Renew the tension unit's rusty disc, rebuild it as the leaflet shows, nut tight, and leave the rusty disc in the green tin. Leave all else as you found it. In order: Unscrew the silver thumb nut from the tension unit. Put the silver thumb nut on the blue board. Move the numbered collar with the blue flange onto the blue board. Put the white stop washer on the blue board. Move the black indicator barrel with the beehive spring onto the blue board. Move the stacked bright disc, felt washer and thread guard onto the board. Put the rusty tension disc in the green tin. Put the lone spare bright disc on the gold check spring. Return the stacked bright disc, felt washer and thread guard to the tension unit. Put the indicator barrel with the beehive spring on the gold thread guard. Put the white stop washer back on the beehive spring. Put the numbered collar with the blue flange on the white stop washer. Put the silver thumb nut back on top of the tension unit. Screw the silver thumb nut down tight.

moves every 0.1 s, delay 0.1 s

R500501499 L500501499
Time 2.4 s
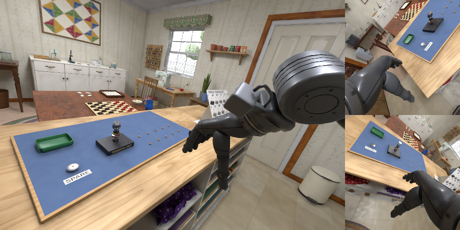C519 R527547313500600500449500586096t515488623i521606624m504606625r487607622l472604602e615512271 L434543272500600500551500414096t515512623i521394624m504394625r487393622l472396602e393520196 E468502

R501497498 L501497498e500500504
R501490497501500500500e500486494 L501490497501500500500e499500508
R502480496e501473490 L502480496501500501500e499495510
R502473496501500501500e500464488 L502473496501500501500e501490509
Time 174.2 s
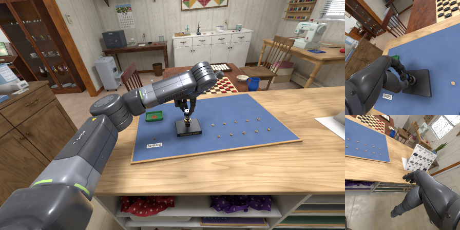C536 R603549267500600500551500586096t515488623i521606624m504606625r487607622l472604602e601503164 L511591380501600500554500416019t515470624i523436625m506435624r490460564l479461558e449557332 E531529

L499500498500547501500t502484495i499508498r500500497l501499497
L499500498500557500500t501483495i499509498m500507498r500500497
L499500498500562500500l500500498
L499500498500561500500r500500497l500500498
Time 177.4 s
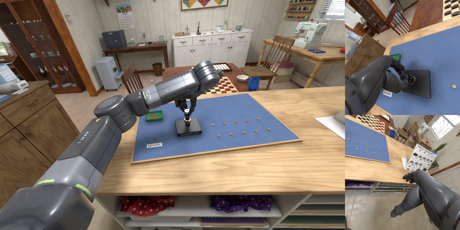C536 R603548267500600500551500586096t515488623i521606624m504606625r487607622l472604602e601503164 L510591380500600501562501421017t515469623i524436624m506436624r490460562l479461556e452559331 E531529

L499500499499504500500i499508498r500500497l500500498e501494500
L499500499499516500500m500507498r500500497l500500498e487488500
L499500498500531500500
L499501498500546500500t502485495i499506498m500505498r500499498l500499498
L500501498500556500500t501487496i499505498m500504498
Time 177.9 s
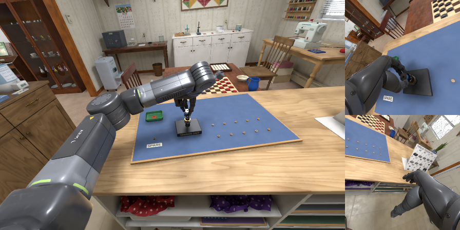C536 R603548267500600500551500586096t515488623i521606624m504606625r487607622l472604602e601503164 L510591380500600500539500408017t516469624i524437625m506437624r491460559l479460553e442556331 E531529

L500501498500562500500t501488497i499504499m500503499r499499498
L500500498500562500500r499499499l500499499
L499501498500559499500i499505499m500504499
L500501499500557499500t500489497r500498499
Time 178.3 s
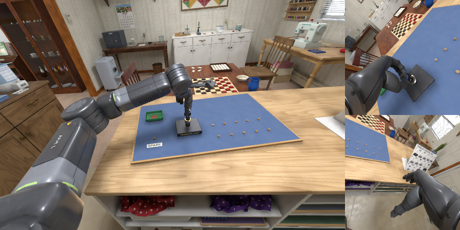C536 R603548267500600500551500586096t515488623i521606624m504606625r487607622l472604602e601503164 L510591379499600500461499408018t516469624i524436625m506436625r490459557l479459552e426559328 E531529

L500501499500554499500t500490497
L500501499500553499500t499491498m500503499e507505502
L500501499500553499500t499492498i499504499
L500500499500553499500
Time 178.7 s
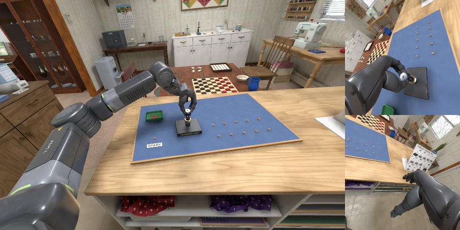C536 R603548267500600500551500586096t515488623i521606624m504606625r487607622l472604602e601503164 L510591380499600500410499456018t516469624i524436625m506436625r490458556l478459551e425561328 E531529

L500501498500552499500t499493498m500502499
L501501498500546499500t499494498
L501501497500532499500t499496499i500503500m500501500
L501501497500505500500t500499500i500501500
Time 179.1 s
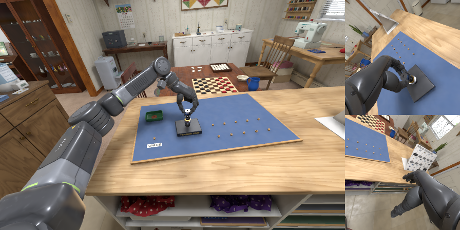C536 R603548267500600500551500586096t515488623i521606624m504606625r487607622l472604602e601503164 L510591380500600500402500520018t516469624i523436625m506436625r490458556l478459551e438561330 E531529

L500501497500478501500t500501500i500499500m500499500e488500498
L499501498500459501500i500498500m500498500
L500500498500450500500t500501500i500497500m500497500
L501500497501447499500t500502500i500497500m500497500
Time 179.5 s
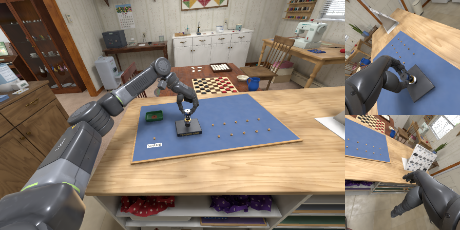C536 R603548267500600500551500586096t515488623i521606624m504606625r487607622l472604602e601503164 L510591380499600500401499489022t516471624i524434625m506434625r490458556l478459551e428562328 E531529

L501500497501448499500t500503500i500497500
L501500497500448500500t500503500i500499500
L501500498500445500500t500503500m500499500r500502503l500501504e513501504
L502500498500442500500i500499500m500499500r500502506l500501503
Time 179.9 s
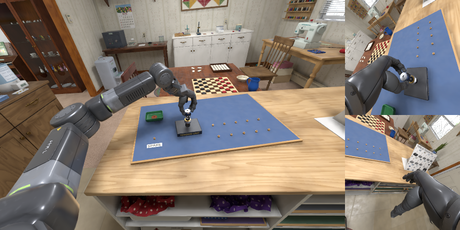C536 R603548267500600500551500586096t515488623i521606624m504606625r487607622l472604602e601503164 L510591380500600500431500427028t516474624i524431625m506432625r490458556l478459551e424560327 E531529

L501500498500439500500i500499500r500502505l501503504
L501500498500438500500t500495500i500505500m500504500r500500507l501501506e547495511
L501500498500438500500r500500505
L501500498500442501500i500505500m500504500l500500503
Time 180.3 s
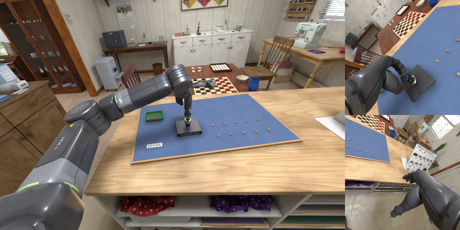C536 R603548267500600500551500586096t515488623i521606624m504606625r487607622l472604602e601503164 L510591380501600500505500400025t516473624i524433626m506433625r490460564l479461558e439559331 E531529

L501501497499451501500t500498499i500501499m500499500e552493504
L500501497499471501500t501492498i499502499m500501499r500500498l500500498e531488501
L499500498500500501500t501487496i499505498m500505498r500500497
L499500498500528501500t501486496i499506498m500506498r500500497l501500497
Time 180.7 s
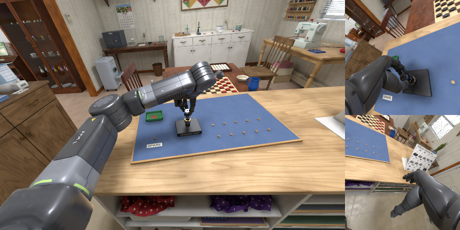C536 R603548267500600500551500586096t515488623i521606624m504606625r487607622l472604602e601503164 L510591380501600500556500417020t515470624i524436625m506434625r490460565l479461559e449556331 E531529

L499500498500548501500t501486496i499506498m500506498r500500497l501499497
L499500498500558500500t500484495i499507498m500506498r500500497
L499500498500562500500r500500497l500500498
L499500498500562500500t500483494i499508498m500508497r500500497l500500498
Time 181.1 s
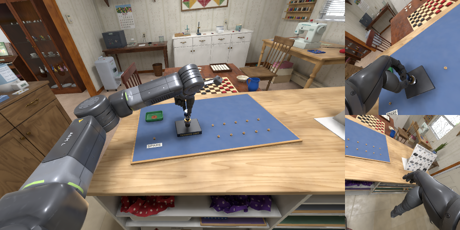C536 R603548267500600500551500586096t515488623i521606624m504606625r487607622l472604602e601503164 L511592380500600500496500400017t516469624i523437624m506436624r490460561l479460555e432558329 E531529

L499500499500560500500t500484495l500500498
L499500499500557499500t500485495r500499497l500499498
L499500499500554499500
L499500499500553499500t499487496i499507498m500506498l500499498
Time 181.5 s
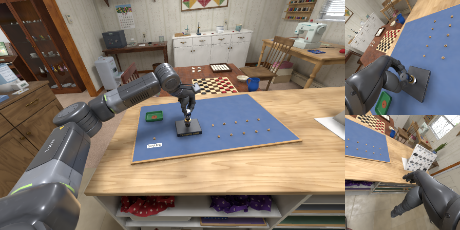C536 R603548267500600500551500586096t515488623i521606624m504606625r487607622l472604602e601503164 L510592380499600500427499432017t516469624i524437625m506436624r490459558l479460553e424561327 E531529

L500500499500553499500i499506498r499499499
L500500499500554499500t499488496l500499499e536502510
L500500499500550499500t499489497r500499499
L500500498500545499500i499505499m500505498r500498499
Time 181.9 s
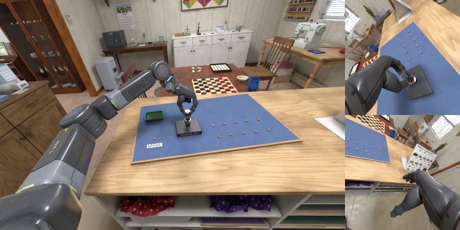C536 R603548267500600500551500586096t515488623i521606624m504606625r487607622l472604602e601503164 L510592380499600500400499495017t516469624i524437625m506435624r490458557l478459551e433562329 E531529

Lt499495498i499503499m500503499r500499500
L500500498500498499500t500500499i500501500m500501500r500501500
L500500498500471500500t500501500i500499500m500499500
L500500498500455500500t500501500i500498500m500498500r500501500e470500494
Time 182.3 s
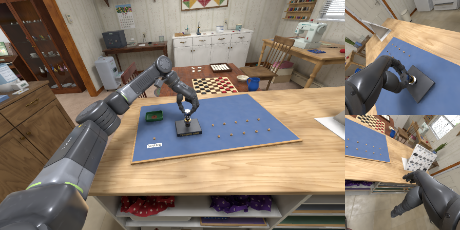C536 R603548267500600500551500586096t515488623i521606624m504606625r487607622l472604602e601503164 L510592380500600500401500516019t516470623i524436625m506435625r490458556l478458551e434562330 E531529

L500500498500448500500t500502500i500498500m500498500
L500500498501448500500t500502500i500498500m500497500
L501500497500448499500t500502500i500498500m500498500
L502500497500446499500e505501501
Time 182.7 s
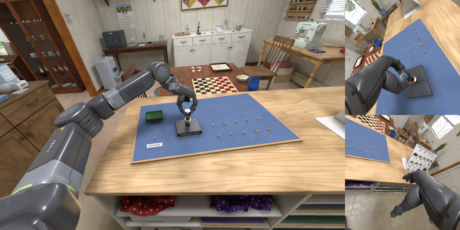C536 R603548267500600500551500586096t515488623i521606624m504606625r487607622l472604602e601503164 L510591380499600500413499451024t516472624i524433625m506432625r490459556l478458551e423560327 E531529

L501500498500444500500t500502500r500501504l500502503
L502500498500442500500t500503500i500498500m500499500l500501503
L501500498500440500500t499501501i500500501m500500501r500501509l501502508
L501500498500438500500t499497501i500504501m500504501
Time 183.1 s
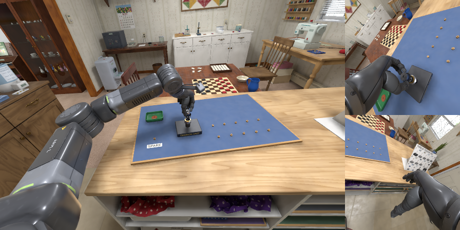C536 R603549267500600500551500586096t515488623i521606624m504606625r487607622l472604602e601503164 L510592380500600500470500405028t516475624i524431625m506431625r490460560l478460554e431560329 E531529

L501501498500438501500
L501501498500445501500t500499500i499502500m500501500e556496506
L501501497500454501500t501493499i499505499m500503499r500500499l500500499e548489503
L500500498500470501500t502487497i499507498m500506498r500500497l500500497
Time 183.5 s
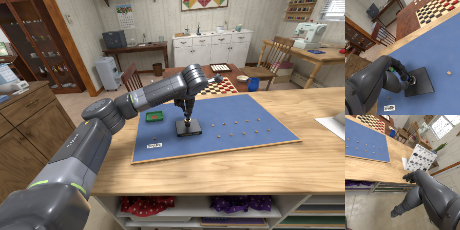C536 R603549267500600500551500586096t515488623i521606624m504606625r487607622l472604602e601503164 L510592380501600501546500411023t514473625i524435626m506434626r490460566l479461560e449559332 E531529

L500500498499486501500t501486496m500507497
Lt501490497m500505498r500500497l501500497
Lt501492498r500500497
Lt501493498i499504499m500504499r500500497l501499498
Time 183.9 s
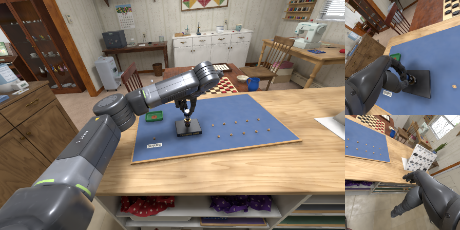C536 R603548267500600500551500586096t515488623i521606624m504606625r487607622l472604602e601503164 L510592380500600500562500421018t515470624i524438625m506436625r490460562l479461556e452557331 E531529

L500500498500504500500t501494499i499503499m500503499r500500497l500500498
L500500498500516500500t501495499r500499498l500499498e489497500
L500500498500531500500t500496499i500502499m500502499
L499500498500547500500r499498500l500499500
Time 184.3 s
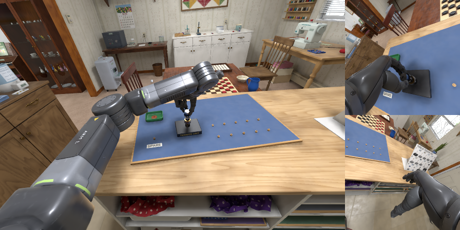C536 R603548267500600500551500586096t515488623i521606624m504606625r487607622l472604602e601503164 L510592380500600500551500414019t516471624i523438625m507436625r491460559l479460553e447556331 E531529

L499500497500557500500l500500501
L499500497500561499500t500494499e453505492
L499500498500560499500t499493498i499504499m499503499
L499500498500558499500t499493498m499504499r500500499l500500499
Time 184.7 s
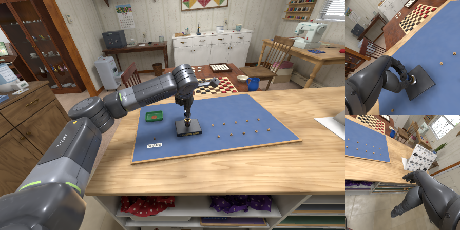C536 R603548267500600500551500586096t515488623i521606624m504606625r487607622l472604602e601503164 L510592380499600499479499402019t516470624i524437625m507436625r490458560l479460554e429558329 E531529

L500500498501556499500r500499498l500499498
L499500499500553499500i499505499
L499500499500552499500r500499498
L500500499500552499500
